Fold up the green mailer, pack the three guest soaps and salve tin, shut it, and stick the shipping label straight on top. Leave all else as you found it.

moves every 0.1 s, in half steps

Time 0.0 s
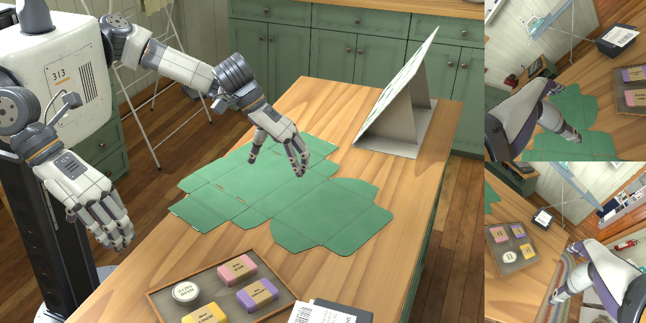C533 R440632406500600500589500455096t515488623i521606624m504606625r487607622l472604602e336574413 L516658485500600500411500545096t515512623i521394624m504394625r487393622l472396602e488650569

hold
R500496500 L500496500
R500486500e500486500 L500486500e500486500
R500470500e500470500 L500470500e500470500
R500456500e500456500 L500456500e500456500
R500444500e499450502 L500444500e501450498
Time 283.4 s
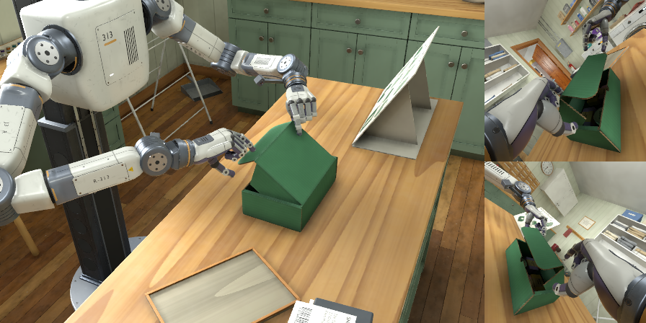C533 R496664501563575520567435536040t515509624i515585626m506543574r490540566l478539560e375647448 L534674549507581442500558582041t515492624i515415625m506456575r490460566l479461559e485664659

R502490501514530515500
R502486501519544524500
R501482498523556530500e529596572
R499480496527560531500
R501480496527560531500 Li501503501
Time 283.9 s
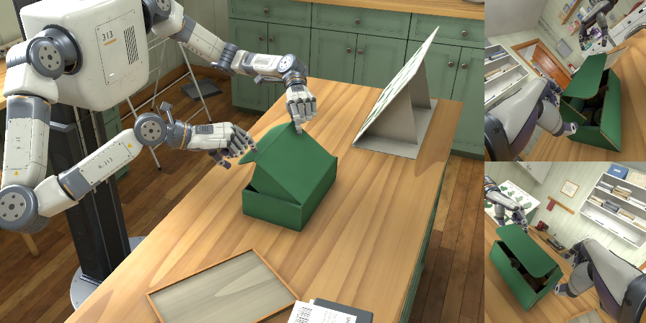C533 R496661500553584513585448495040t515509624i515585626m506543574r490540566l478539560e380666462 L534674549507581442500558582041t515492624i515415625m506456575r490460566l479461559e485664659

R503482499527560531500
R509482512523556530500
R519488530522550529500
R540494567514534520500 Li500503500
R561504603507516511500
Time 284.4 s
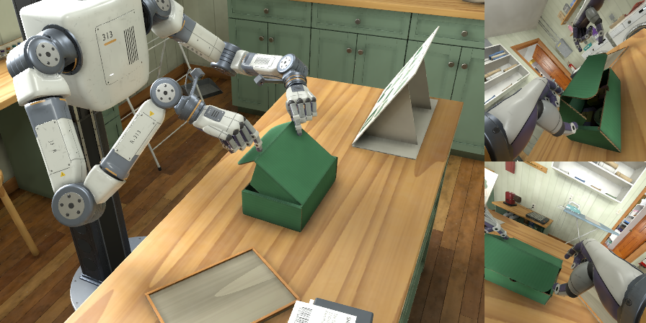C533 R500658507539591510583470454040t515509624i515585626m506543574r490540566l478539560e404675477 L534674549507581442500558582041t515492624i515415626m506456575r490460566l479461559e485664659

R575518624e603502575
R577528623e591486554 Li500503499
R554524585e559482530
R526512539e526490511
hold
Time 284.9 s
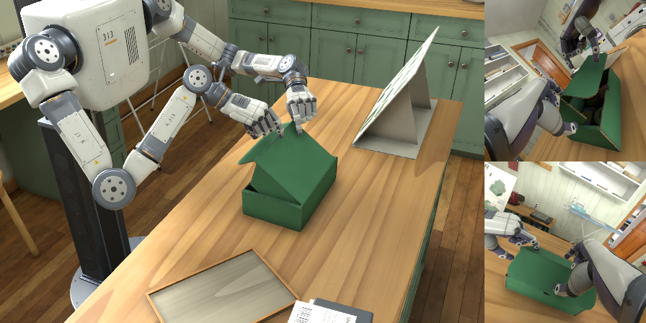C533 R513663528538592510583470453040t515509624i515585626m506543574r490540566l478539560e422674489 L535674549507581442500558582041t515492624i515415625m506456575r490460566l479461559e485664659

hold
hold
hold
Li501502501
R499498502
hold
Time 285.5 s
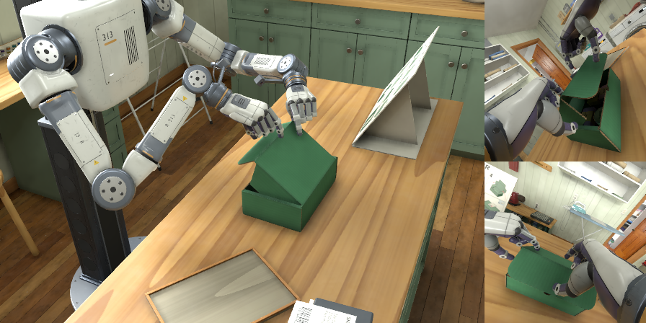C533 R512663528538592510583470453040t515509624i515585626m506543574r490540566l478539560e422674489 L534674549507581442500558582041t515492624i515415626m506456575r490460566l479461559e485664659

hold
hold
Rt500509500i500491500 Lt500491500i500500499
Rt500507500i500493500r500500499l501500499 Lt500488500i500499500
Rt500501500i500499500r499500500 Lt500489500
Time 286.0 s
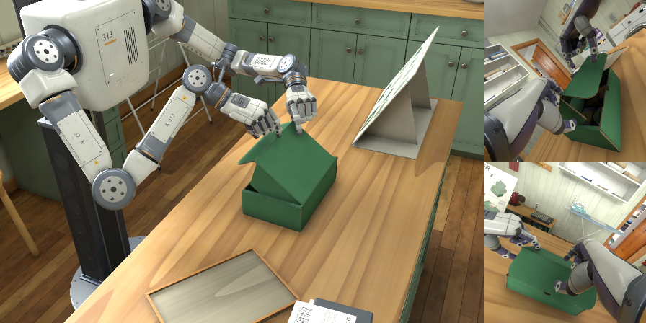C533 R512662528538592510583470453031t515515624i515578626m506543574r490540566l479539560e422674489 L534674549507581442500558582033t515483624i515414625m506456575r490460566l479461559e485664659

Rt500503500i500497500r499500500 Lt500491500
Rr500500501 Lt500491500
Lt500501500i500502500
Rt501511498i501488498m501500499r500500499 Lt500499499i500507500m500500498r500500499l500500499
Rt500501500i500499500m501501500r500500499 Lt500498499i501510500r500500498
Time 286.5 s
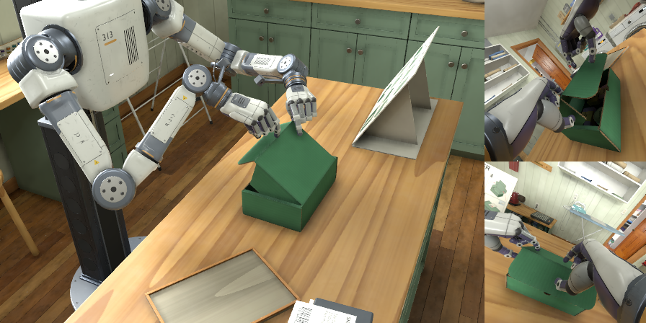C533 R512662528538592510583470453020t516522624i516571625m506543574r490540566l479539559e422674489 L534674549507581442500558582026t515477624i515415626m506456573r490460565l479461559e485664659

Rr500501500 Lm500500497l500500498
Rm500500501r500500501 Lt500497500r500499498
Lt500497500i500508500
Li500508499
Lt500497499i501508499
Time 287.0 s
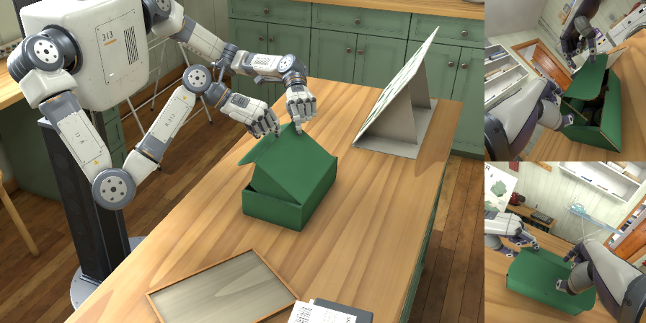C533 R512662528538592510583470453026t515518624i515575626m506543574r490540566l479539559e422674489 L534674549507581442500558582019t515472624i514420625m506456571r490459563l478461557e485664659

Lt500497499i501508499
R501502503 Lt500496499i501507499
R501508503499500497500 Lt500497500
R501512504497500497500
R499516502497500497500 Li501507500
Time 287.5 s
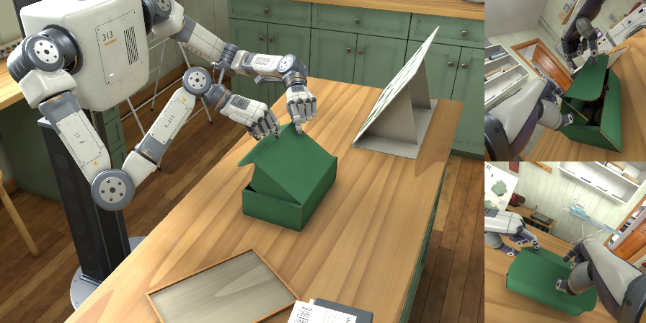C533 R513664528539591509583469454026t515518624i515575626m506543574r490540566l479539559e421674489 L534674549507581442500558582016t515470623i515422625m506456571r490459563l478461557e485664659

R501514503497500497500 Lt501497500i501507500
R501514503498500495500
R501512503498500495500 Lt501496499i501507499
Li501508499
L503496503
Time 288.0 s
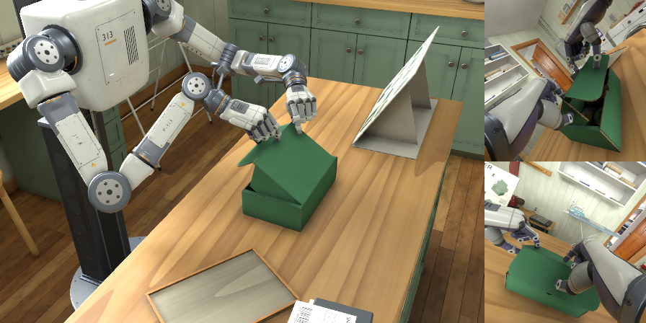C533 R513666529542590508582465454026t515518624i515575626m506543574r490540566l479539559e419676489 L534674549507581442500558582015t515470624i515423625m506456571r490459563l478461557e485664659

L511486510t501496499
L519476517
L527470520502498501500t500497500i500505500
L533472508511494504500t500497500i500503500
L541482485525490507500t500497499i500504499m500500499
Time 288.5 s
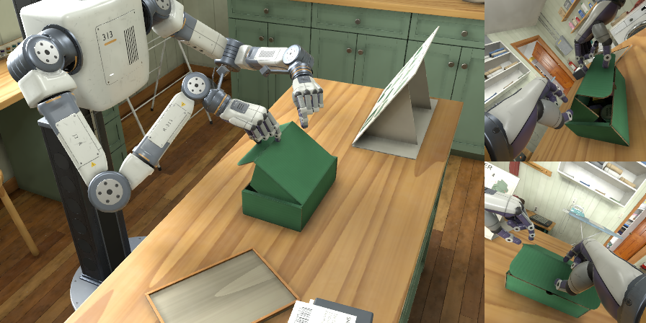C533 R513666529542590508582465454026t515518624i515575626m506543574r490540566l479539559e419676489 L540669552507584446497554584006t516465623i516432625m506456571r490459563l478461557e488661660

L530492481523492506500t499507502i499502501m500500503r500501503l500500502
L515498488i499501501
Li499502501
Lt500502500i500502500
hold
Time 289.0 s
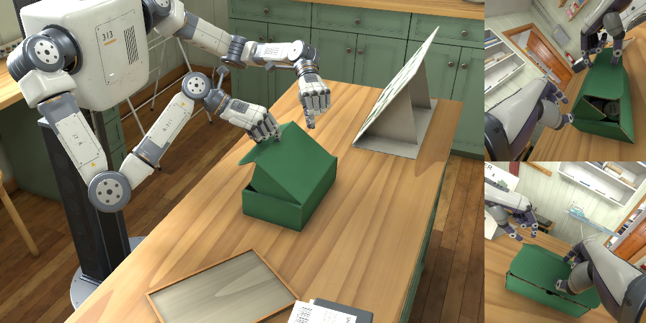C533 R513666529542590508582466454027t515518624i515576626m506543574r490540566l479539559e419676489 L543668550507588454494547588011t515471624i515434626m507456574r491460566l478461559e493657656

hold
L512498490510496501500
R501500498i499499499 L526496480521490506500
L547496464539484510500
R501500498500498500500 L559502449550478514500
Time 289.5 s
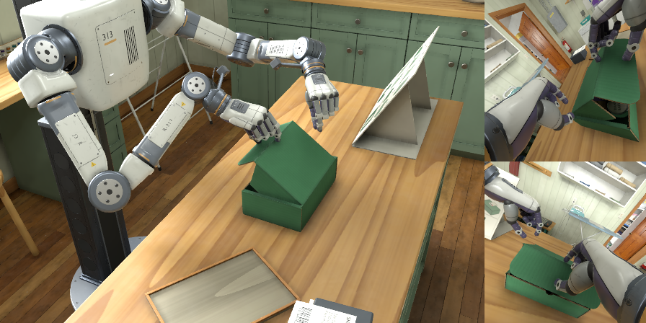C533 R513666529542590508582466454027t515518624i515575625m506543574r490540566l479539559e419676489 L549669546505595470485530594011t515471624i515434626m506456574r490460566l478461559e498653650

L564504429555476513500
Rt499501500 L554512413551478512500
L529522396535486508500
L503534380518492504500
L484544371506498500500
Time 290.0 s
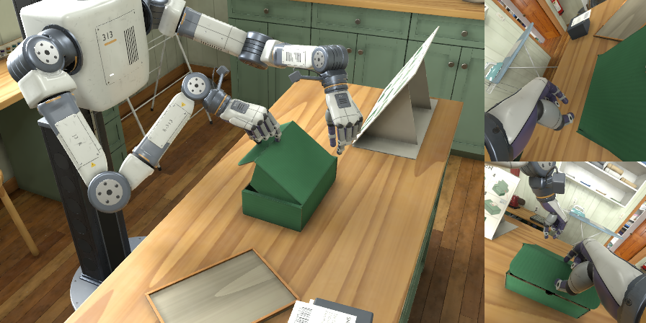C533 R513666528542590508582466455026t515518625i515575625m506543574r490540566l479539559e419676489 L557674524499600500472500596011t515471624i515434626m506456574r490460566l478461559e509641618

L479546374
L481546406
L485542441
L489542473
L487542483
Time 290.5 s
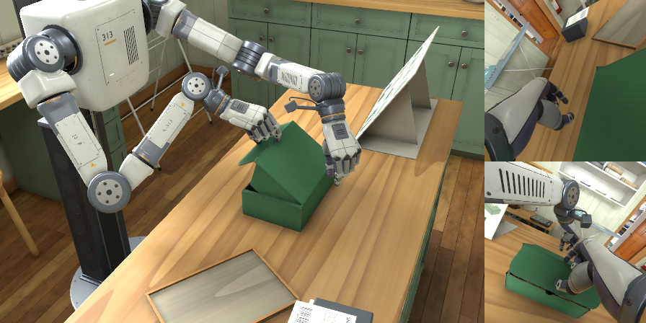C533 R513666528542590508582465455026t515518624i514575625m506543574r490540566l479539559e419676489 L553684507500600501472499596011t515471624i515434626m506456574r490460566l478461559e505642599

L490540486
Ri501500501 L488538485
Rt501500500 L493526489
L497512497
hold
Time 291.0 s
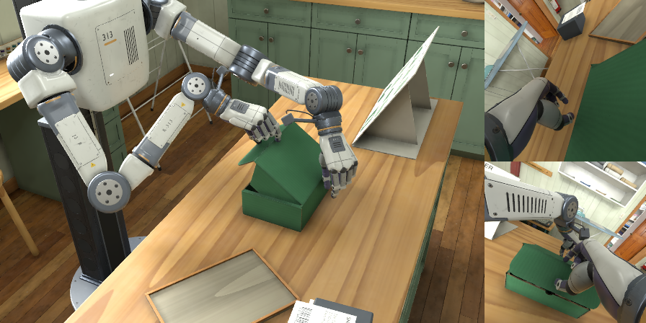C533 R513666528542590508582465455026t515518625i515576626m506543574r490540566l479539559e419676489 L551690504500600500472500596011t515471624i515434626m506456574r490460566l478461559e503645597

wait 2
Ri500499499
L501498503
Ri499499499
Rt499500500
hold
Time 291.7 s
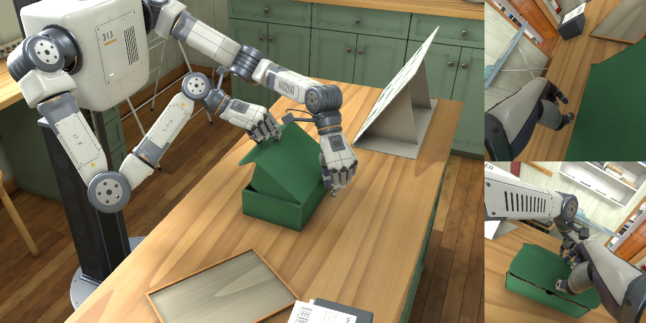C533 R513666529542590508582466455026t515518624i515575625m506543574r490540566l479539559e419676489 L551690505500600500472500596011t515471624i515434626m506456574r490460566l478461559e503645597

hold
R500506500493500489500i500500501 L492498506
R497512501487502478500 L486498510
R495516502481502470500 L486500510
R496516505480502467500
R497520501478500467500i501499500
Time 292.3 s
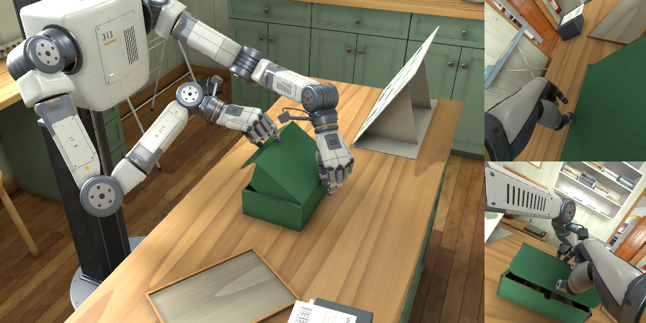C533 R513668528557582498575448459026t515519624i514576626m506543574r490540566l479539559e412679488 L549689506500600500472500596010t514470624i515434626m506456574r490460566l478461559e503646600

R500522500480500467500e458514493 Lt501502501
R503524499480500465500e460512492
R508526496480500465500i500498499
R510526495480500465500 Lt502503500
R511522493482500466500t500499500
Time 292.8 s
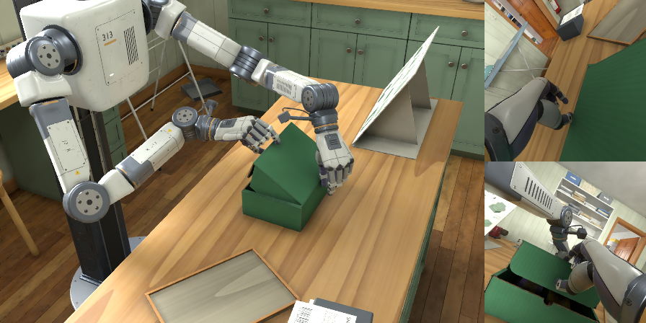C533 R514672528577562486556423469026t515519624i515575625m506543574r490540566l479539559e403682487 L549689506500600500472500596010t514470624i515434626m506456574r490460566l478461559e503646600

R508516496489498477500
hold
Lt503504501
hold
hold
R501510498497500497500i500499501 L500502500500498500500t503504501
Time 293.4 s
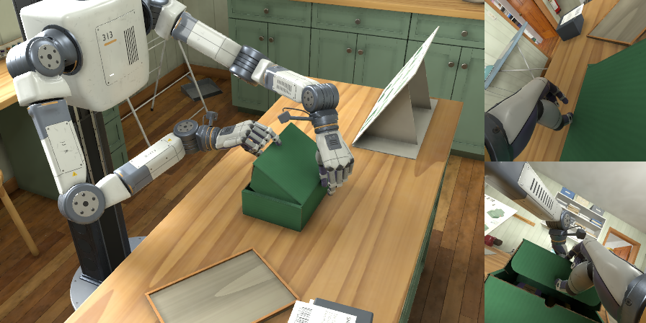C533 R515673527583554484549417474027t515518624i515575625m506543574r490540566l479539559e401683488 L549689506500600500472500596010t514471624i515434626m506456574r490460566l478461559e503646600

R498516499496500492500t500501500
R495520502495500490500 Lt503504501
R495520502495500490500 L497502501t503504501
R495520502
R495518502498500495500i500497499 Lt504504501
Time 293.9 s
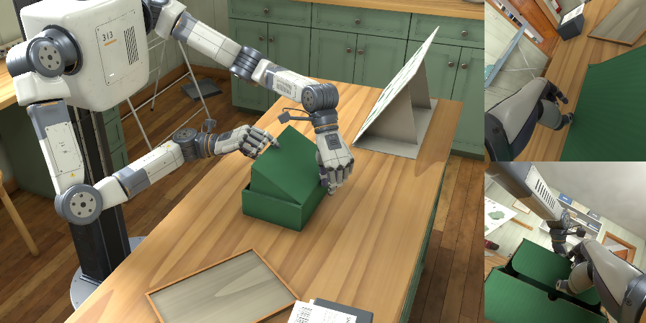C533 R514676528586548482543413477027t515518624i515577626m506543574r490540566l479539559e398684488 L549689506500600500472500596011t514471624i515434626m506456574r490460566l478461559e503646600

R497518503
R497516501497500497500
R497512501i500496500
hold
hold
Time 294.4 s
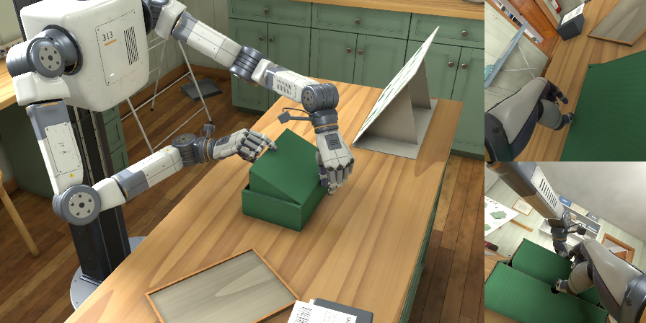C533 R513679528587546482541412478027t515518624i515577626m506543574r490540566l479539559e397684489 L549689506500600500472500596011t515471624i515434626m506456574r490460566l478461559e503646600

hold
R501498496501500515500t500502499i501495499e506494494 Lt504505501
R501496496502500530500 L500502500
R501492496500500540500
R498494499500500542500
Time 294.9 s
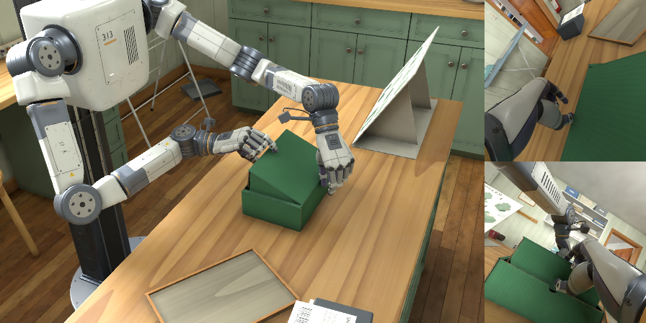C533 R513679528579559482555420477027t516517624i515574625m506543574r490540566l479539559e399683488 L550689506500600500472500596011t515472625i515434626m506456574r490460566l478461559e503646600

R498494499500500542500t499502500i500498500
R500494500502498543500t500505500i500494500m500500499r500500498
R497500501504498542500t500499501i500500501m500501500r500500499e544482495
R497502501507498541500i500501500
R495508502510500542500r500500501 Lt502503500
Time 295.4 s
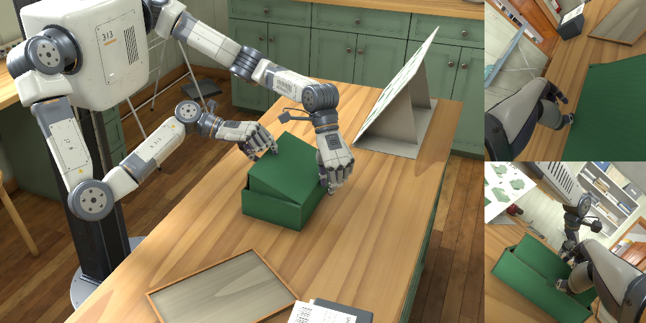C533 R511679528555582484579443476026t515519624i515576626m506544574r490540565l479539559e408680487 L550689506500600500472500596012t516473625i515434626m506456574r490460566l478461559e503646600

R497510503510500542500t500499500
R496514505511500540500m500499500
R497518503512500538500i499498500 Lt501502500
R497522503513500536500
R497522503510500531500i500497500
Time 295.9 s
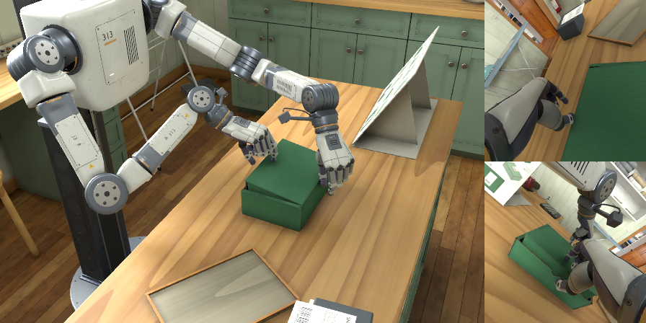C533 R509683529525596493592474472027t515518624i514578625m506543574r490540566l479539559e417677490 L549689506500600500472500596012t516473624i515434626m506456574r490460566l478461559e503646600

R497520501505500521500i500496500
R497518501i501495500
R500514500 Lt500501501
R499514502i501496500
hold
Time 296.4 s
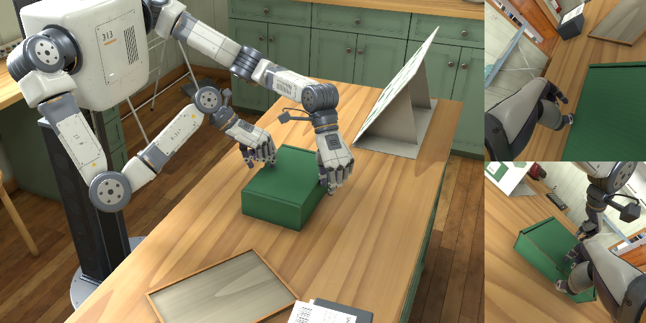C533 R509686530517598495594483472026t515518624i515576626m506543574r490540566l479539559e418677491 L549689506500600500471500596012t515473625i515434626m506456574r490460566l478461559e503646600

hold
hold
R500488500e507494492 L505484498t500506500i500495500
R499474497 L509466499t500516500i500487500
R496452488498498493500i500499500 L512446508t500515499e517472510
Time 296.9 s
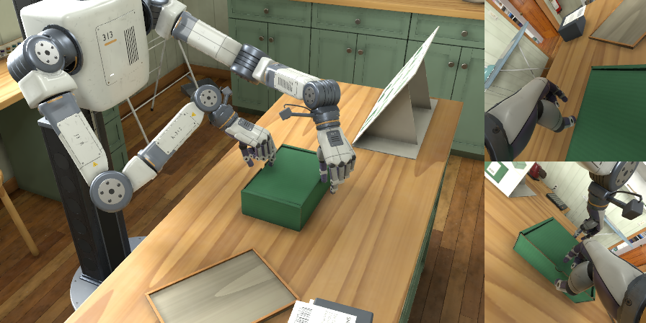C533 R509685530516599495594483472025t515518624i515573626m506543574r490540566l479539559e419677490 L550687506500600500471500596021t515479625i515429626m506456574r490460566l478461559e504645599

R490440475498496489500i500502500 L511440529t500507499
R483428453495494479500 L509432563499504502500t500500499i500498500
R476428443492492474500 L505432593499508508500
R480448455493494478500 L496444613496518522500
R491476478 L482460621495530538500
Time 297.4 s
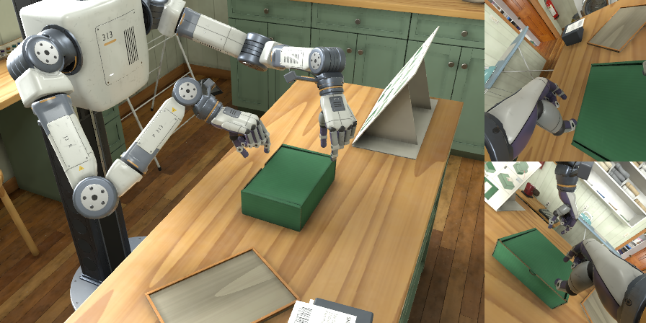C533 R505669519533594492592466478026t515518624i515575626m506543574r490540566l479539559e413674481 L551671524492600499479499598031t515485624i515422626m506456574r490460566l478461559e509641614

R499494496 L473474624493540549500
R503500499500500500500 L475478618493540549500
L482486574495528532500
L490492533
hold
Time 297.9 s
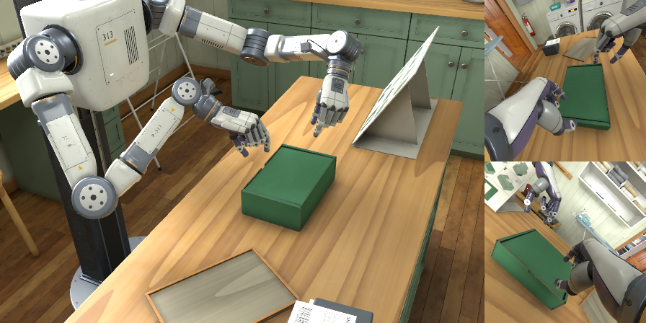C533 R505669519533594492591466478026t515518624i515575626m506543574r490540566l479539559e413674480 L545667543466594500501500600031t515485624i515422626m506456574r490460566l478461559e510641624

hold
hold
hold
hold
Rt500497501i500505501m499500504
Rt500488501i503515501m499505522
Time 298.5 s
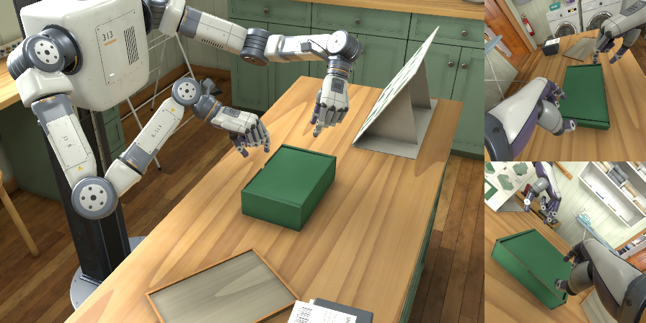C533 R505669519533594492591466478026t515518624i515575626m506543574r490540566l479539559e413674480 L545667543466594500501500600031t515485624i515422626m506456574r490460566l478461559e510641624

Rt500478500i505521500m499529543
Rt500475498i507524498m500552543
Rt500481498i506516498m499555526
Rm502533506
Rm501516500
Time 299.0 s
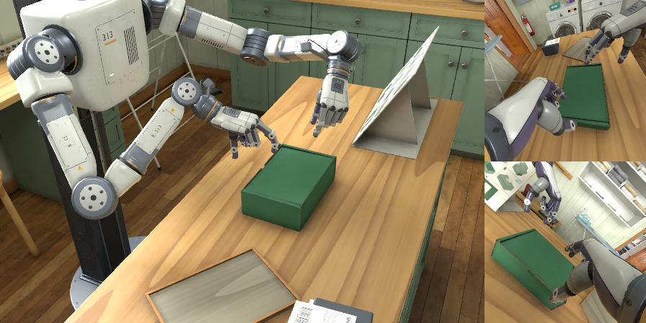C533 R505669519533594492591466478096t515489623i523605625m505600625r490540566l479539559e413674480 L545667543466594500501500600031t515485624i515422626m506456574r490460566l478461559e510641624

Ri500501500
R499500491499500497500t500505501i500493501m501492500
R495498449497502490500t500516501i500489501m500487500
R488498402494504481500t500515501i500489500m500487500e422486438
R484496371492504474500t500512500m500487500e396478422 L499500497
